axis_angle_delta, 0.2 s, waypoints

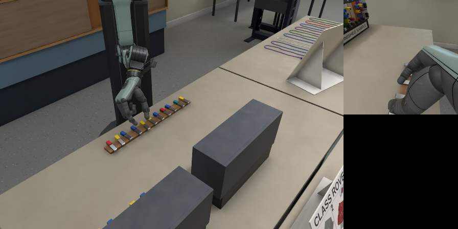R 607 56 76, 44 34 -83, 61 -79 0, 25, tips 19 21 149, 21 80 150, 8 52 90, -14 48 79. Base. Camera 1484 89 754, -79 9 -60, 11 99 0

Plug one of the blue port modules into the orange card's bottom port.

position: -4.0 -4.3 -1.8; rotation: -0.57 0.78 -0.26 3.8; gripper: 1.1; thumb: 0.0 0.9 -0.1; index: 0.0 -0.9 -0.1; middle: 0.0 0.0 0.0; ring: 0.0 0.0 -0.1
base: 0.0 0.0 0.0
